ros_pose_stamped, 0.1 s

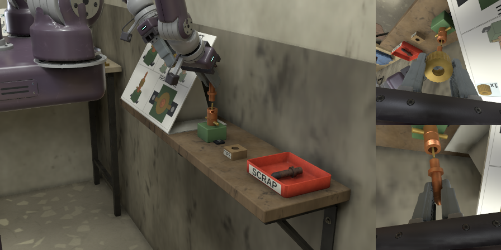R 467 -6 162, 63 33 -70, -46 89 0, 15. L 400 76 211, 35 -50 -80, 82 57 0, 41. Base. Camera -130 -1035 438, 43 84 -32, 89 -45 0
right_pose: {position: {x: 0.4675, y: -0.0056, z: 0.1621}, orientation: {x: -0.219, y: 0.897, z: 0.091, w: 0.374}}
right_gripper: {position: 0.0150}
left_pose: {position: {x: 0.3997, y: 0.0763, z: 0.2108}, orientation: {x: 0.441, y: 0.839, z: -0.147, w: 0.283}}
left_gripper: {position: 0.0408}
base: {forward: 0.0000, left: 0.0000, turn_left: 0.000}

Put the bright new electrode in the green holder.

right_pose: {position: {x: 0.4674, y: -0.0047, z: 0.1615}, orientation: {x: -0.219, y: 0.897, z: 0.091, w: 0.374}}
right_gripper: {position: 0.0000}
left_pose: {position: {x: 0.3995, y: 0.0764, z: 0.2112}, orientation: {x: 0.440, y: 0.839, z: -0.147, w: 0.283}}
left_gripper: {position: 0.0009}
